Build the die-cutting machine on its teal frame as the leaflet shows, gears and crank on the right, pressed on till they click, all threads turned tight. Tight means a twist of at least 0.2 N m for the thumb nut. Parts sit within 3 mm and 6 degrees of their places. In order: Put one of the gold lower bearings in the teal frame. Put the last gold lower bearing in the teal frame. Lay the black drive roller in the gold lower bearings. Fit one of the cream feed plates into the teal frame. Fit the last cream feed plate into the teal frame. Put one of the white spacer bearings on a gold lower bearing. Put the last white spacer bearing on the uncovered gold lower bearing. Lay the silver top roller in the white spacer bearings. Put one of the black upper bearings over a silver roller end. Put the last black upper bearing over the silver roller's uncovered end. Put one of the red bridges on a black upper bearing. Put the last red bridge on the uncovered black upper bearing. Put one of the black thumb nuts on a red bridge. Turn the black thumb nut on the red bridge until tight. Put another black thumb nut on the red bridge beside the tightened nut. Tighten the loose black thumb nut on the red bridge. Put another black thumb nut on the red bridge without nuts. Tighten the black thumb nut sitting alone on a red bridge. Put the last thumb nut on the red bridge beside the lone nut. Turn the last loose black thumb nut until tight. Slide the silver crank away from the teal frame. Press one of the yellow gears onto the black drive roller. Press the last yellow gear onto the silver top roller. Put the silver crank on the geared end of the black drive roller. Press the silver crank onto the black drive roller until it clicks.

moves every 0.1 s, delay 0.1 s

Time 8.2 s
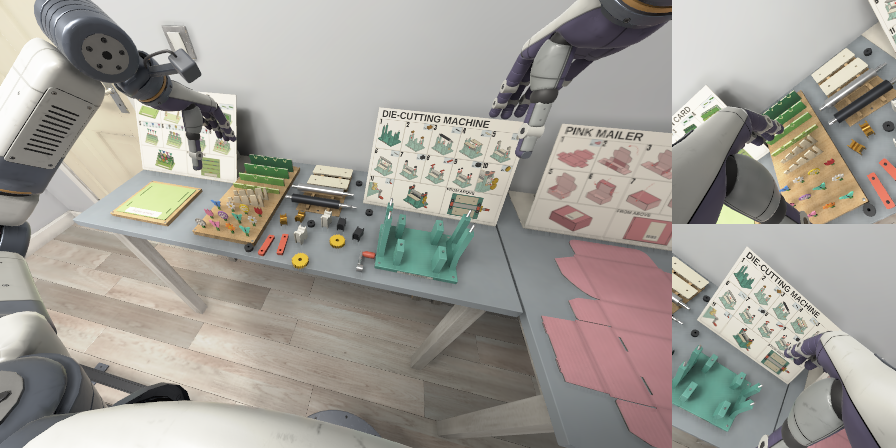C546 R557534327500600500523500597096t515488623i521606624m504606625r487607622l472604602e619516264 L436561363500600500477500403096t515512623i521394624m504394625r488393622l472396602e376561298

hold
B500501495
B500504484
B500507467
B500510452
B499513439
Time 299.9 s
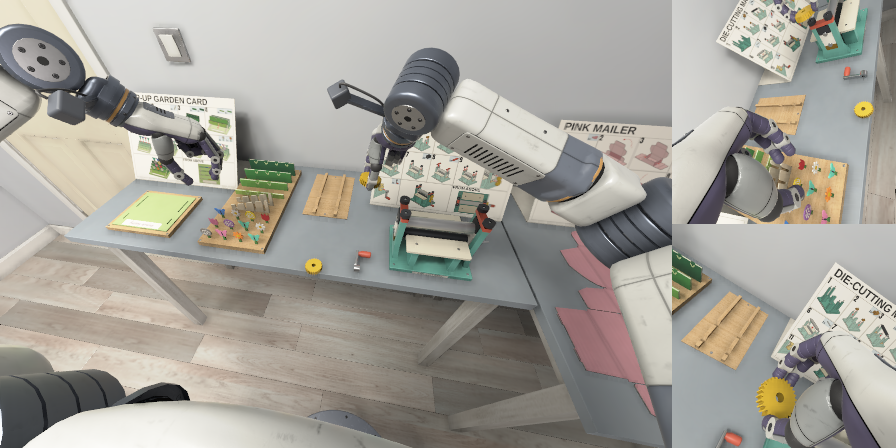C546 R521572355480598500518504598036t514518624i524569625m506569625r490542556l478542551e594553298 L432567348501600500414500450031t515476625i524430626m507431625r490460566l479461559e365549278

R570501493495510531500e562534446
R568503492494510531500e552533443
R568503492494510531500e545529440
R569504492494510531500e538525438
R568504492495510531500t502520496i498491498m500490497
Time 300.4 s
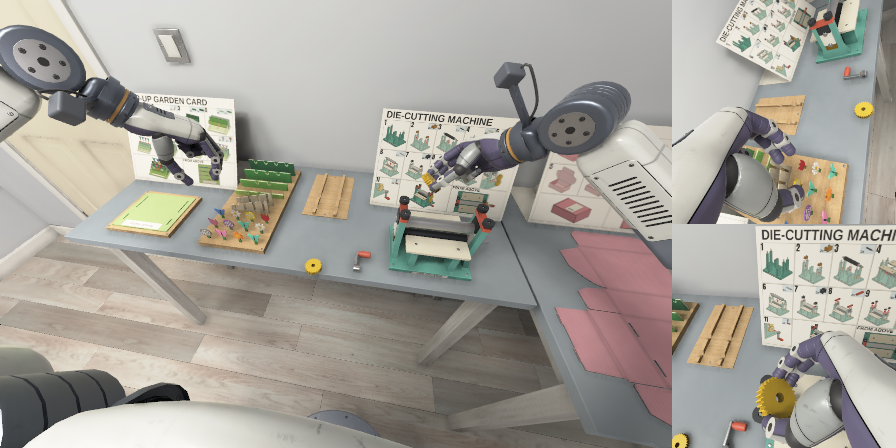C546 R553572351432573500527526593036t514518624i524569625m506569625r490543556l478542551e622568271 L432567348501600500414500450031t515476625i524430626m507431625r490460566l479461559e365549278

R567504492495510531500t503522496i498490498
R567505491495510531500t502520496
R565505491495510531500i499490498
R565508492495510531500m499490497
R557521493495509528500t502521496
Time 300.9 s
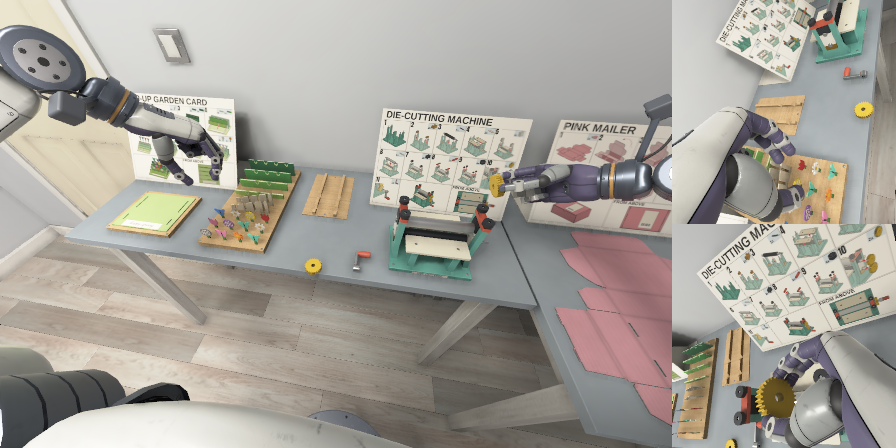C546 R586573347405528510523548585036t515518624i524569626m507570625r490543556l478542551e633577245 L432567348501600500414500450031t515476625i524430626m507431625r490460566l479461559e365549278

R548537494496508523500t502522495i499489497m499489496
R529554496497505515500t502523495
R512563498i498488497e492523492
R501567500e490523498
R499565500
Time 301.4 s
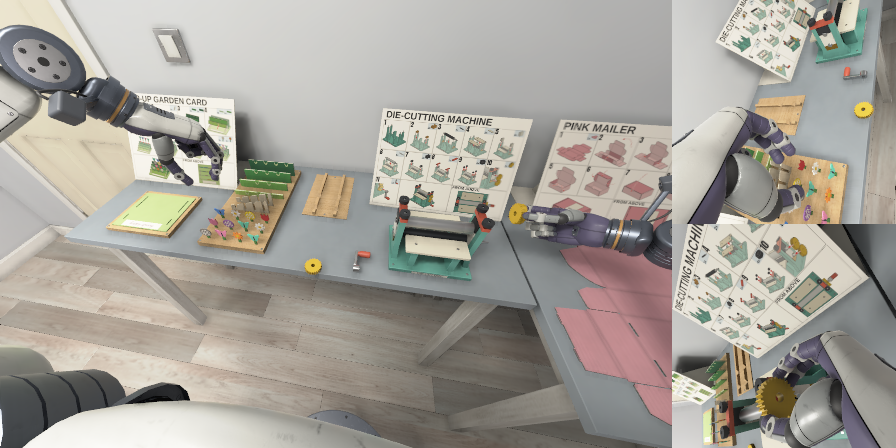C546 R603594345402501519516557580036t515518624i524569625m506569625r490543556l478542551e631587234 L432567348500600500414500450031t515476625i524430626m507431625r490460566l479461559e365549278

R499556500t502520496i499490497m500491497
R499542500t502522495i499489497m500490497
R499527500t502523495m500489497
R499517500t501516497i499492498m500492498
R500509500
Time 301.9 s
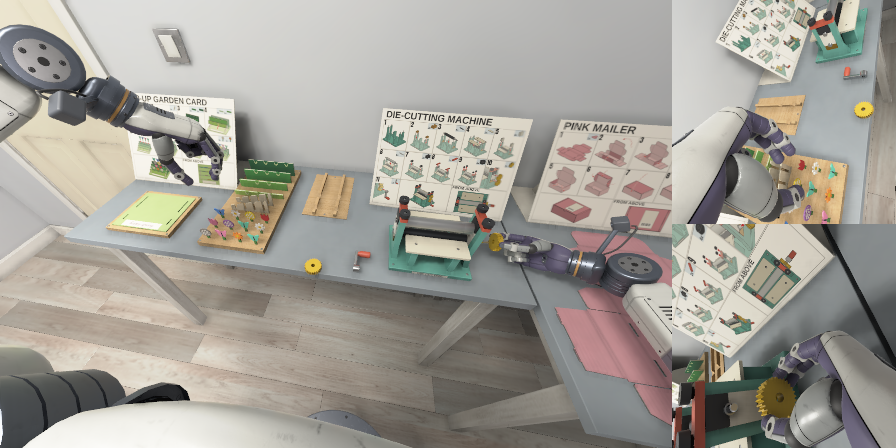C546 R603617345402501518516557581036t515518624i524569625m506569625r490543556l478542551e626597235 L432567348500600500414500450031t515476625i524430626m507431625r490460566l479461559e365549278

hold
hold
hold
R496499502
R492498503500500499500
R489498504
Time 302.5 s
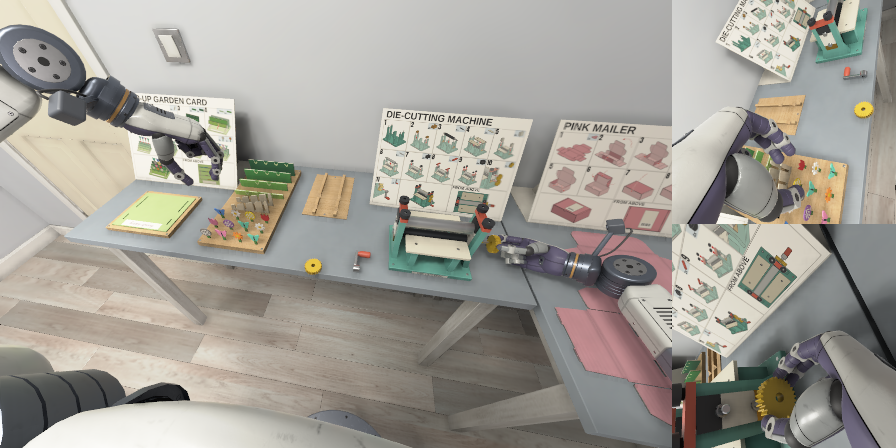C546 R602618345402502518516557580036t515518624i524569625m506570626r490543556l478542551e625598236 L432567348500600500414500450031t515476625i524430626m507431625r490460566l479461559e365549278

R489499503
R489500502
R489500501
R490500502
R490500502
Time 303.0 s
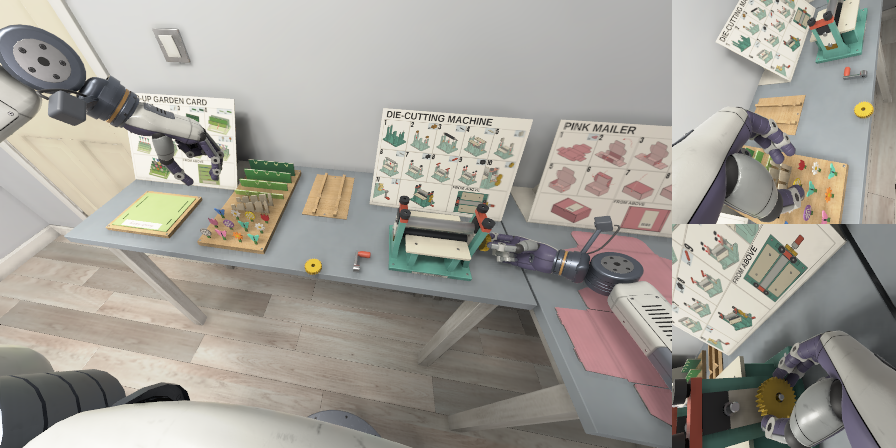C546 R596618346402502518517557580036t515518624i524569625m506570626r490543556l478542551e625599236 L432567348500600500414500450031t515476625i524430626m507431625r490460566l479461559e365549278

R490500502
R491500501
hold
R498500500
Rt501518497i499491498m500491497
hold
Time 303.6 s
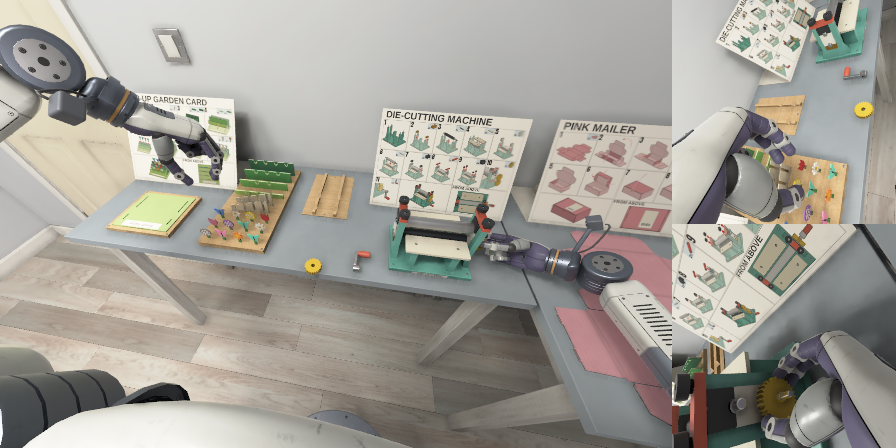C546 R593618347402502519517557580036t515518624i524569625m507570625r490543556l478542551e624599236 L432567348500600500414500450031t515476625i524430626m507431625r490460566l479461559e365549278

Rt501520496i499490498m500490497
R497500500t503531491i498485495m499485494l500500501
R494500501t504542485i497479493m499480491
R493500501t504543484m499479491
R493500501l501500500
R493500501
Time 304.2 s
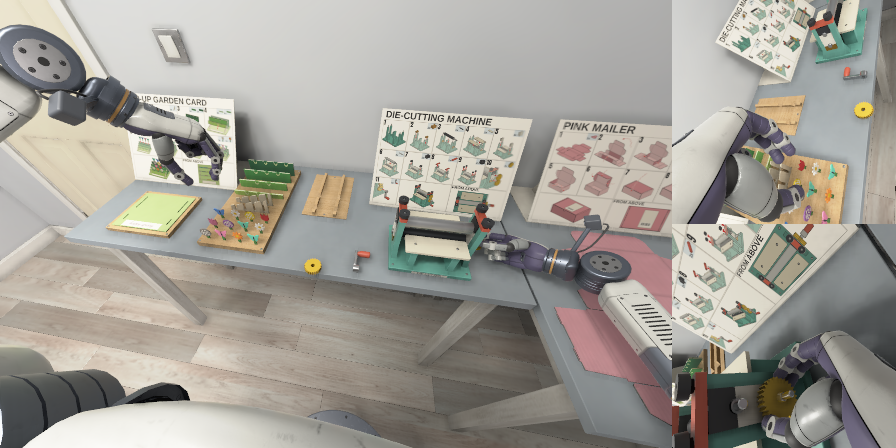C546 R592618347402502519517557580035t514519624i523568625m507569625r490543556l478542551e624599236 L432567348500600500414500450031t515476625i524430626m507431625r490460566l479461559e365549278

R491500501
R489501501
R486501502
R483501502
R481500502
R481500502e500499502
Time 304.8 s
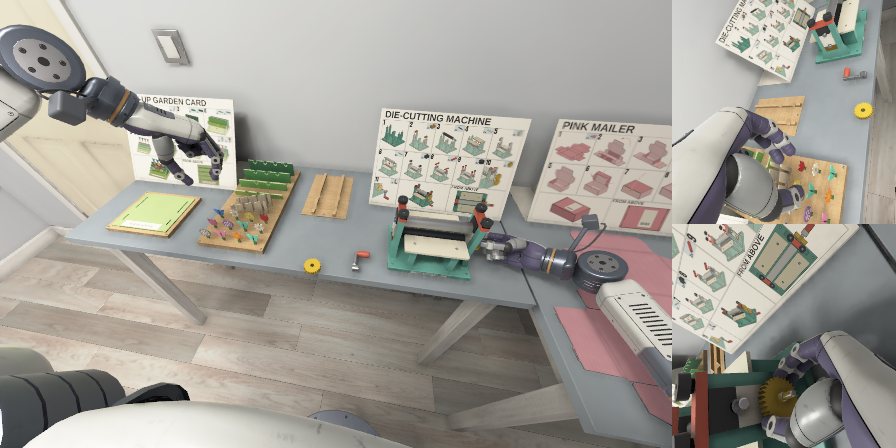C546 R590618348402502520517557580035t514518624i523568625m507569624r490543556l478542551e623600236 L432567348500600500414500450031t515476625i524430626m507431625r490460566l479461559e364549278

hold
R486500501
R493500500
R500500499
R506500498
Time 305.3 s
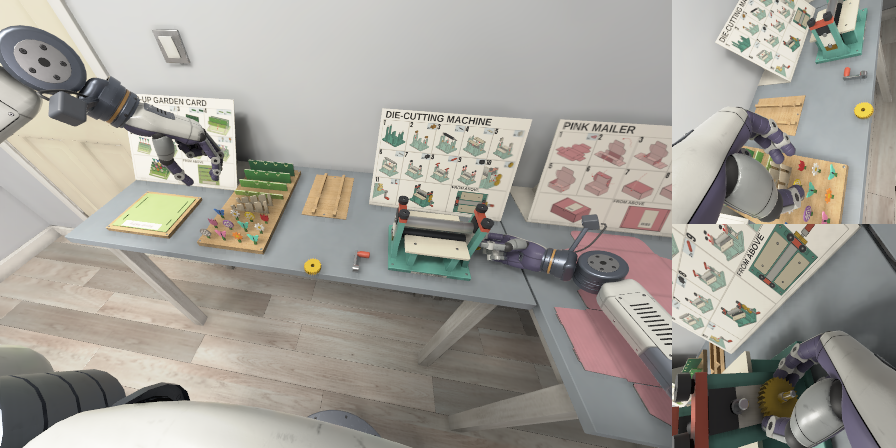C546 R591618348402502519517557580035t514518624i523568625m507568624r490543556l478542551e624599236 L432567348500600500414500450031t515476625i524430626m507431625r490460566l479461559e364549278

R508500498
hold
hold
hold
hold
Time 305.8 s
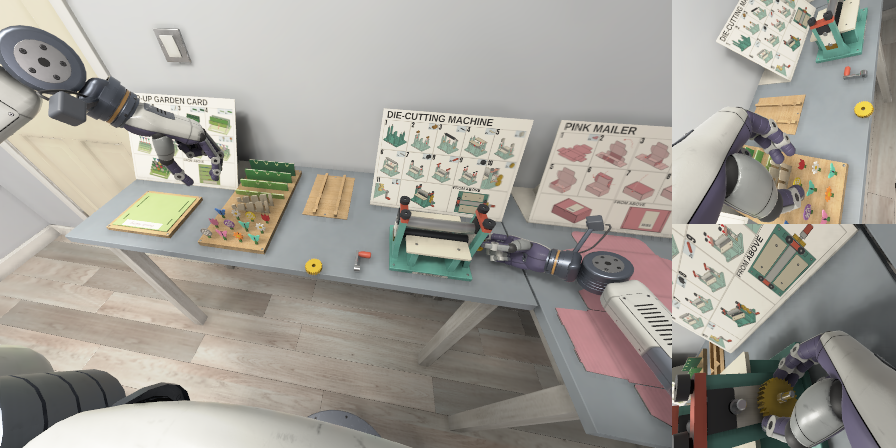C546 R593618347402502518516557580035t514518624i523568625m507569625r490543556l478542551e625599236 L432568348500600500414500450031t515476625i524430626m507431625r490460566l479461559e365549278

R501500500
hold
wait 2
R500500500
hold
hold
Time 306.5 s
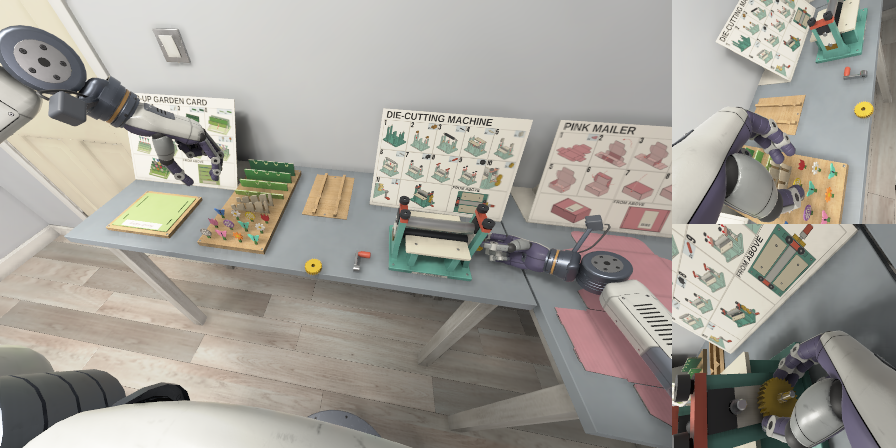C546 R593618347402503519517557580035t514518624i523568625m507569625r490543556l478542551e625599236 L432568348500600500414500450031t515476625i524430626m507431625r490460566l479461559e365549278

hold
Rt505540486i498481494m499480492
R502500499t502521496i499491498m499490497
R503500499t500499500i500501500m499500500
R504500499t500498500i500502500m500502500
Rt500496500i500504500m501504500
Rt500491499i500511500m501511500r500499502l500499502
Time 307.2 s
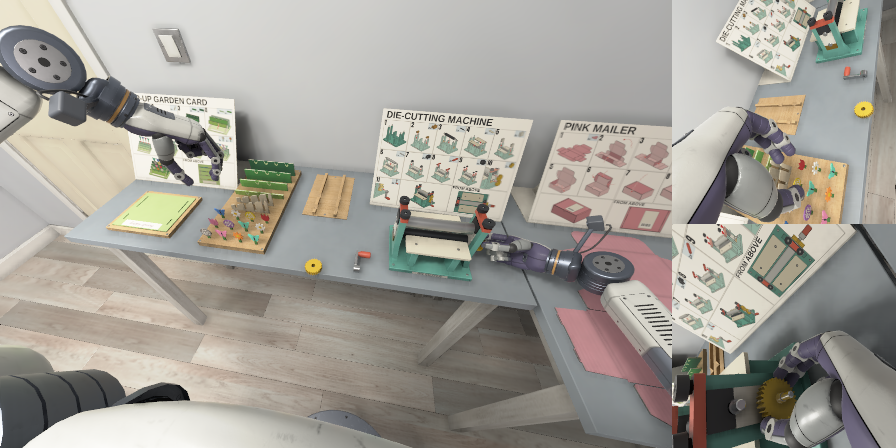C546 R594618347402502519517557580040t515516624i523570625m507571625r490543556l478542551e625599236 L432568348500600500414500450031t515476625i524430626m507431625r490460566l479461559e365549278

Rt500488499i500516500m500516500r500497504l500498503
Rt500493500i500512500m499512500r500498506l501497504
Rt501498500m499505500r500499503l501499504
Rt501501500r500500502l500500503
Rt500502500r500500502l500500503
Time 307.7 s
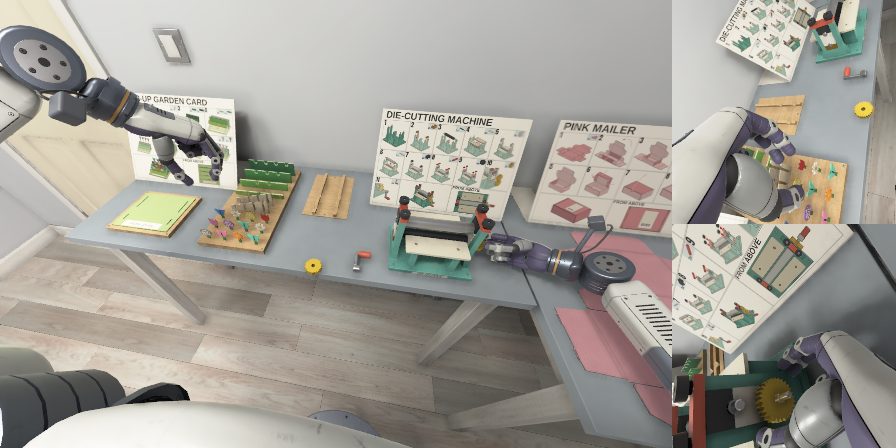C546 R594618347402502519517557580065t515506624i523586625m506586625r490540561l479539556e625599236 L432568348500600500414500450031t515476625i524430626m507431625r490460566l479461559e365549278

hold
R501500500r500500502
R508499499r500500502l500500501
R517497497r500500502
R523483496r500500502
R524463496
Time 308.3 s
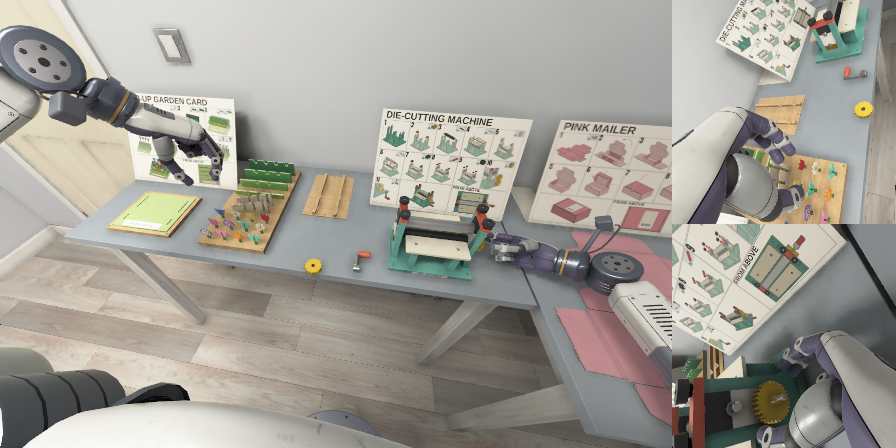C546 R598617346402502519517557580064t515507624i523586625m506586625r490540565l478539559e625598236 L432568348500600500414500450031t515476625i524430626m507431625r490460566l479461559e365549278

R517443498
R507434499
R490434499502497495500e513472501
R471442499504494489500e511473505
R452458499507490482500
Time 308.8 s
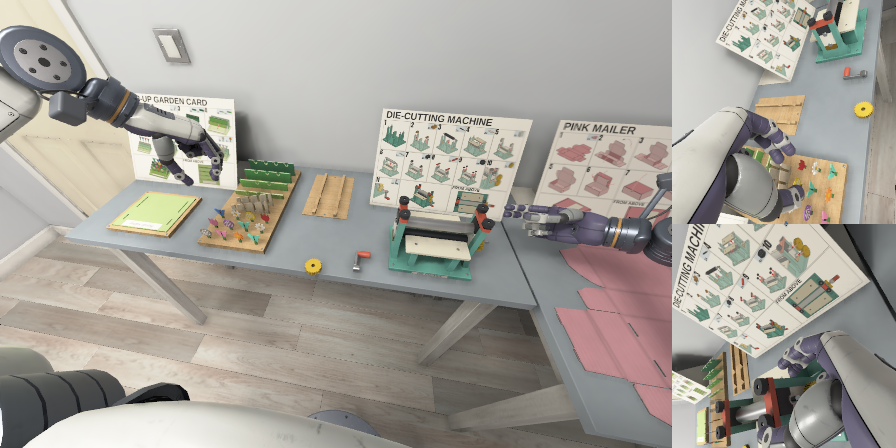C546 R601589345402507516517555582064t515507624i523586625m506586625r490540566l478539559e631587235 L432568348500600500414500450031t515476625i524430626m507431625r490460566l479461559e365550278

R438478498508488477500
R429491498509486475500
R426496498510485474500
R426496497511485473500
R425496497511486473500
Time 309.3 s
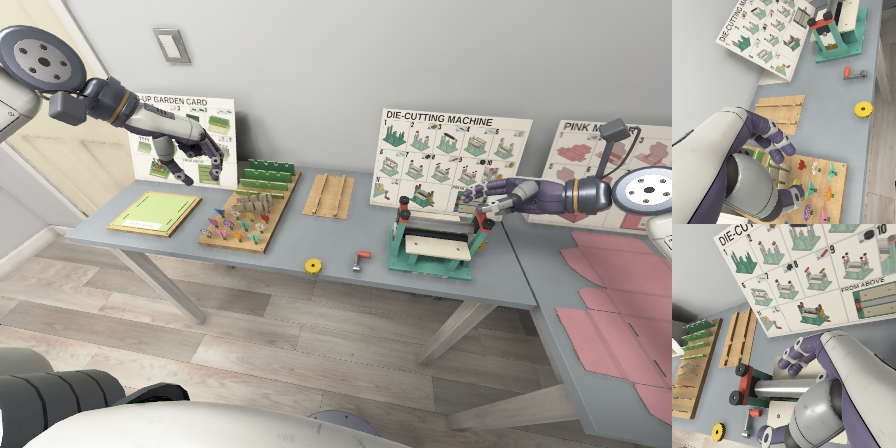C546 R568581343411545499516535592064t515507624i523586625m506586625r490540566l478539559e631581245 L432567348500600500414500450031t515476625i524430626m507431625r490460566l479461559e365549278

R425496496510486473500
R425497496510486473500
R425498497510486473500
R425500496510485473500e459479562
R428510496509486474500
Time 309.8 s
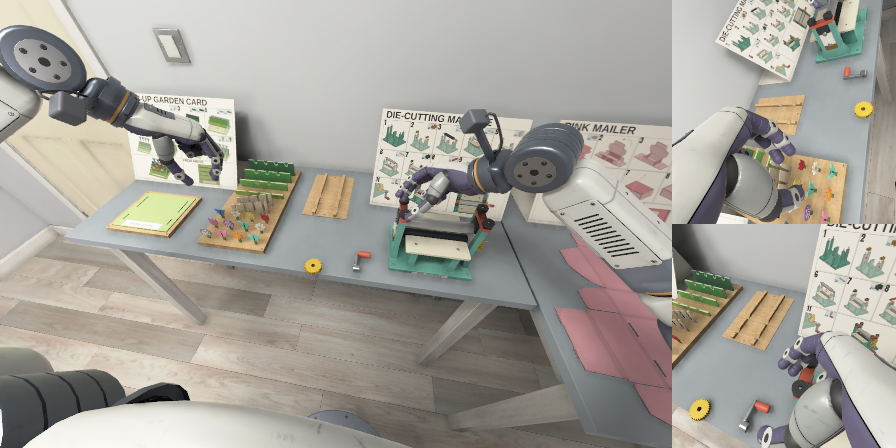C546 R532581342443582491503513599064t515507624i523586625m506586625r490540566l478539559e620577271 L432567348500600500414500450031t515476625i524430626m507431625r490460566l479461559e365549278

R434524496509488477500
R441540496508489480500
R450551496507490482500
R455557496506491484500
R457557497506492485500e458513517
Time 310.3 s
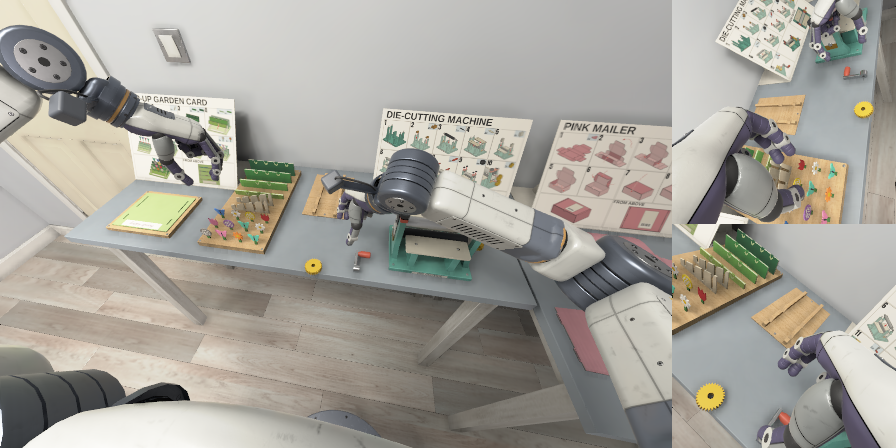C546 R503599340479598496485501599064t515507624i523586625m506586625r490540566l478539559e596574293 L432567348500600500414500450031t515476625i524430626m507431625r490460566l479461559e365549278

R462550497505493487500
R470540497504495490500
R479529498503496493500
R486520499503497495500
R493510500
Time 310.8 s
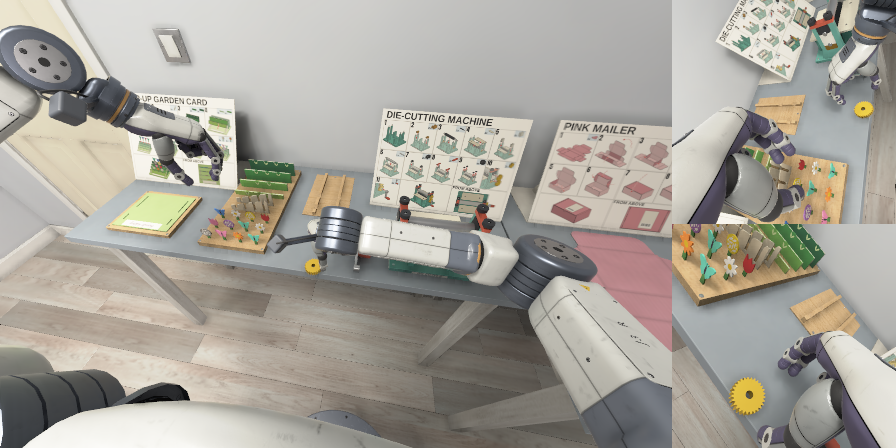C546 R488620339498600501475498597064t515507624i523586625m506586625r490540566l478539559e578580300 L432568348500600500414500450031t515476625i524430626m507431625r490460566l479461559e365549278

R497504499
hold
hold
R500500500
R499502500t500506500i501495500m500495500
R497509499
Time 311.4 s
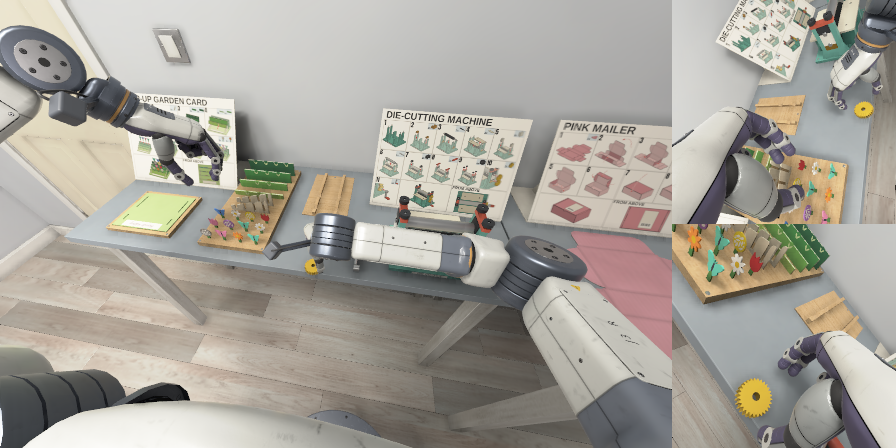C546 R486622339499600503474497596063t515507624i523586625m506586625r490540566l478539559e576581300 L432568348500600500414500450031t515476625i524430626m507431625r490460566l479461559e365549278

R494516498t500506500i500495500m500495500
R494520498t500505500i500495500m500495500
R496519499i500495500m500495500e495506499
R498516500t500504500i500495500m500495500
R499510500500500500500t500504500i500495500m500495500
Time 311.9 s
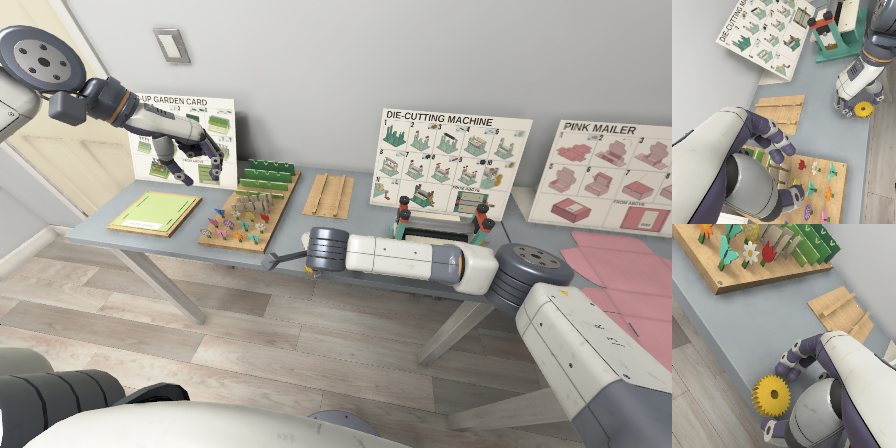C546 R484630338499600502474498596046t515516624i524577625m506577625r490540566l478539559e574584299 L432567348500600500414500450031t515476625i524430626m507431625r490460566l479461559e365549278

R500506500t500504500i500495500m500495500
Rt500504500i500495500m500495500
Rt500499500i499500500m500495500
Rt500504499i499498499m500498499
Rt501513498i499494499m500495498r500500497l501500498
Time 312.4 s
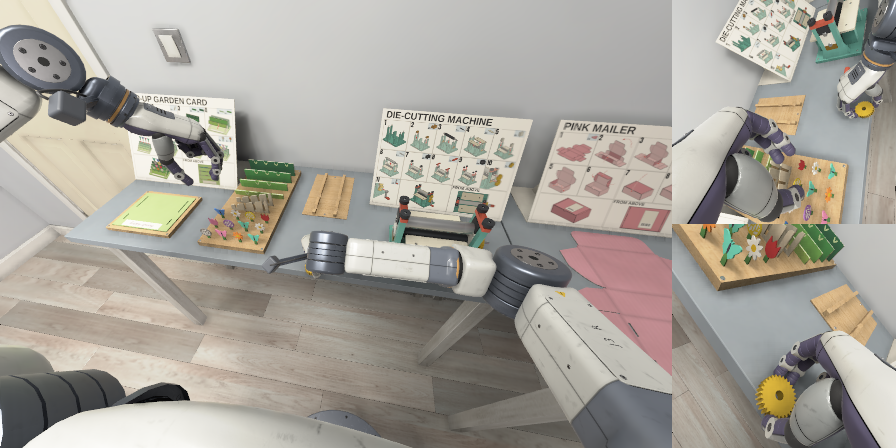C546 R484632338499600502474497596040t515518624i523573625m506572626r490540566l478539559e574585299 L432567348500600500414500450031t515476625i524430626m507431625r490460566l479461559e365549278

Rt502522496i499490498m500492497
Rt502521495m500491497r500500497l501501497
R500500500t502521495i499488498m500489497r500500497
Rr500500497l501500498
R500497500r500500497l500500498
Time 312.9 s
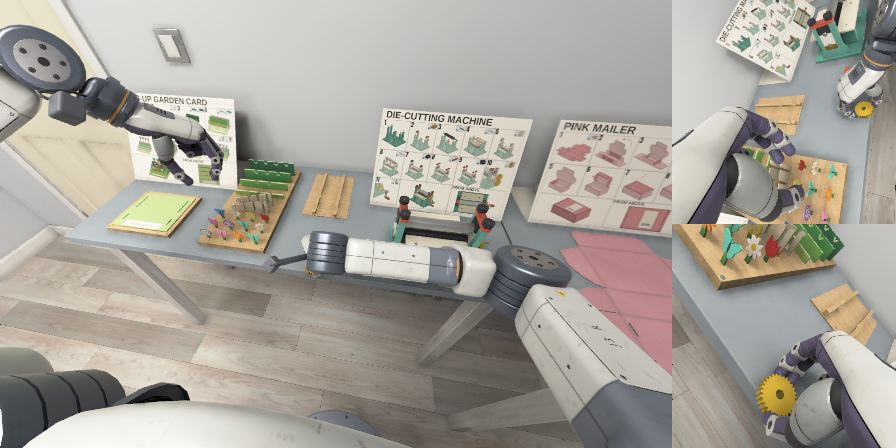C546 R484632338499600502474498597036t515521624i524572625m506571625r490540562l479540556e574585299 L432567348500600500414500450031t515476625i524430626m507431625r490460566l479461559e365549278

R500486500t501521495r500500497l500500498
R500472500
R500454500r500501497l500501498
R500440500e497468511
R499433500e495462512
